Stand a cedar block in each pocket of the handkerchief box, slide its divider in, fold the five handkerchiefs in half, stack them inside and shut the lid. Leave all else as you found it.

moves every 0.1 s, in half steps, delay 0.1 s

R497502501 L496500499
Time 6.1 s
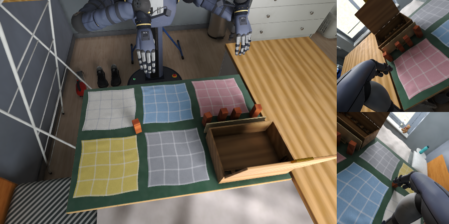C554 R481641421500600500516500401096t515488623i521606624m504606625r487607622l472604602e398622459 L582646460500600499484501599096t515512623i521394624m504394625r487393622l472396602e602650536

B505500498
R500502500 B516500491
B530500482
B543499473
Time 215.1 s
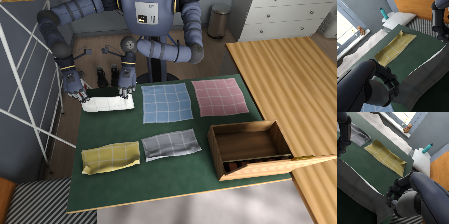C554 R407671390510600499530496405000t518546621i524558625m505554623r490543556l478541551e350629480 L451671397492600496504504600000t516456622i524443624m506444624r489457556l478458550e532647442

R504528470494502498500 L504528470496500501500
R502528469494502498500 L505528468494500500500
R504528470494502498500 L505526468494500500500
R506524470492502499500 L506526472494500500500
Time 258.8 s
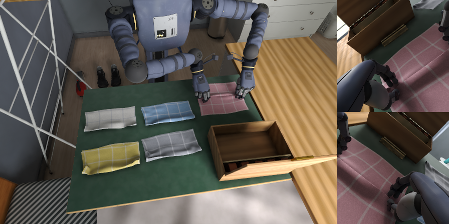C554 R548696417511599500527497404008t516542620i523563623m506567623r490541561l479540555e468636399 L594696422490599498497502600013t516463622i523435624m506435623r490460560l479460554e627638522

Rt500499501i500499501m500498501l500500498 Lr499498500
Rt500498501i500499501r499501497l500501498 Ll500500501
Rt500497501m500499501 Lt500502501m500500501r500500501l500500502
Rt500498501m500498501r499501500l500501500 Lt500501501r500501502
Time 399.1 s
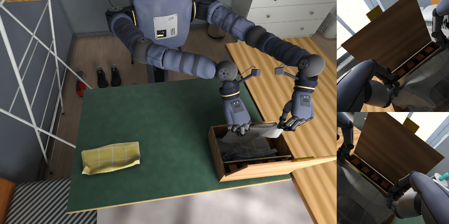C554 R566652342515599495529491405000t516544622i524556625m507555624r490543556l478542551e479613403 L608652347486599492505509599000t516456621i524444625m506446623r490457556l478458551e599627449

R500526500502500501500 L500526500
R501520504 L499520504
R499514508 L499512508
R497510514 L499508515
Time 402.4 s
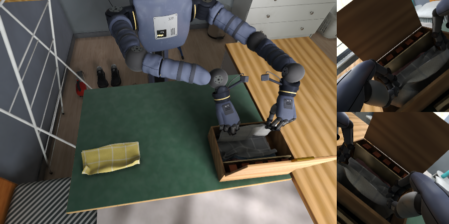C554 R565670352515599494529490405000t516544622i524556625m507555624r490543556l478542551e471620399 L607670357486599490505510599000t516456621i524444625m506446623r490457556l478458551e610643463

R502516484496500499500 L500516483
R501516479496500499500 L503516480496500501500
R501518479494500498500 L502516477494500500500
R502518477494500498500 L502518477494500500500
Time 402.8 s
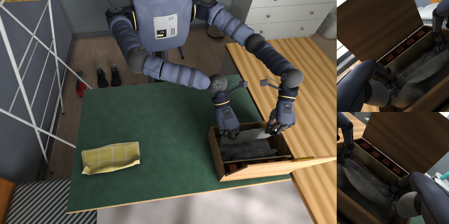C554 R565673348517598491529486405000t516544622i524556625m507555624r490543556l478542551e472622399 L607673353486598487505514599000t516456622i524444625m506446623r490457556l478458551e608644461

R502518477494500498500 L502520477494500500500
R502520475492500497500e508530503 L502520477494500500500e490504492
R504520476492500497500e507536505 L502520475494500500500e484502484
R502520475494500498500e513528505 L502518475494500500500
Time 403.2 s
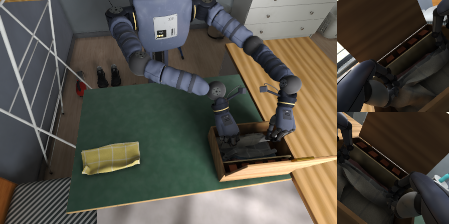C554 R566678343518597486529481406000t516544622i524556625m507555624r490543556l478542551e474626400 L607678348486597482505518598000t516456622i524444625m506446623r490457556l478458551e605646458

R502516475494500498500 L502516475494500500500
R502516477494500498500 L502516477494500500500
R503512480494500498500 L502512477494500500500
R502510484 L502510482
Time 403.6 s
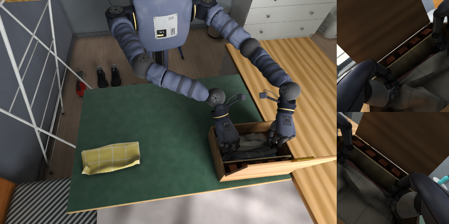C554 R567681337519597483529478407000t516544622i524556625m507555624r490543556l478542551e476631401 L608681343486597478505523597000t516456622i524444625m506447623r490457556l478458551e601646454

R499504491496500499500
R499500497 L501500498498500499500
hold
hold
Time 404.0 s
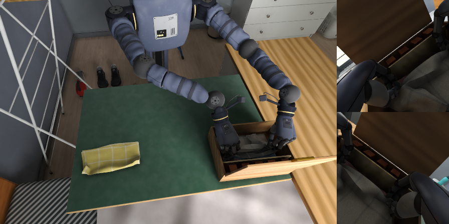C554 R567682336520596481528475407000t516544622i524556625m507555624r490543556l478542551e477632402 L608682341486596477505524597000t516456622i524444625m506447623r490457556l478458551e598646451

hold
hold
R500502494 L501500498
R500504489 L500502494
R502504488498500499500 L499502491497500501500
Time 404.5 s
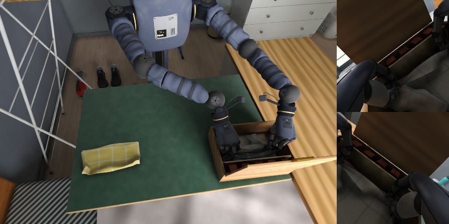C554 R567682335520596480528475407000t516544622i524556625m507555624r490543556l478542551e477632402 L608682341486596477505524597000t516456622i524444625m506447623r490457556l478458551e598646451

R502504488 L499502491
R501502492 L501502496
L501500498498500499500
hold
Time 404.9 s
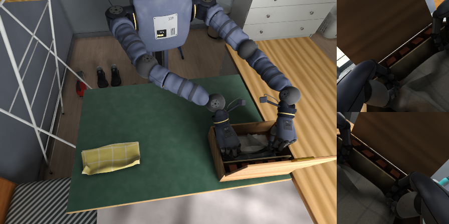C554 R567683333520596480528475408000t516544622i524556625m507555624r490543556l478542551e479633403 L609683339485596475505525597000t516456622i524444625m506447623r490457556l478458551e596645449

hold
Lt501488496
Rt500508496i498496498m499497498r500499501l501499501 L499500502t500493498i499504498m500502499r500500501l500501501
Rt499496500i499502500m499503500r500498504l501499504 Lt499504501i500498500m500496501r500501504l501501504
R499498502t499487502i500507501m500508502r500499506l500499505 Lt499513503i500493501m500491502r500502508l501502507
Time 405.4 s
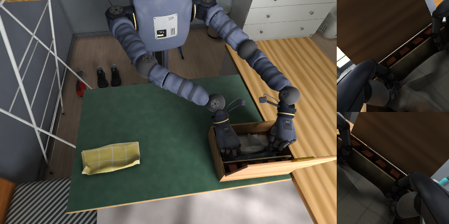C554 R567683333520596480528475408000t516544622i524556624m506555624r490542557l478541552e479633403 L608683339486596475505526596000t516456622i524443625m506446624r490457557l478459552e596645450

Rt499485503i500508501m500509502r500499505l500499504 Lt499515503i500493501m500490502r500501505l500501504
R500500500 Lm500493501
Rt500495501r500500502l500500502 Lr500500502l500500502
Rt500499500r500500502 Lt500501500
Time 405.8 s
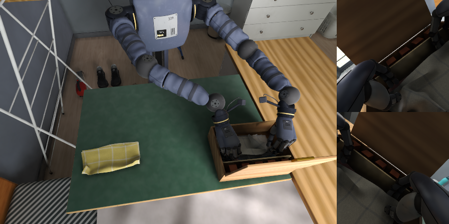C554 R567683333520596480528474408019t515530625i523564625m506564625r490541562l478540556e479633403 L608683339486596475505526596019t515470625i524437626m506436625r490459563l478460557e597645450

Rr500500502
R499500502r500500502l501500501 L499498502r500500502
R499500504 Ll501501501
Rr500499501 L501500504r500501501
R499498504r500499501l500499501
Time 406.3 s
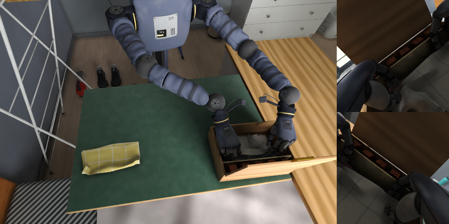C554 R567683333520596480528475407019t515530624i523564625m506564625r490541565l479540558e479633403 L608683339486596475505526596019t515470625i524436626m506436625r490459566l479461559e597646450

hold
R501498504t500499500i500501500m500501500 L499498502t500501500i500499500m500499500
R499492502 L499490504
R499482502 L499482504502500501500
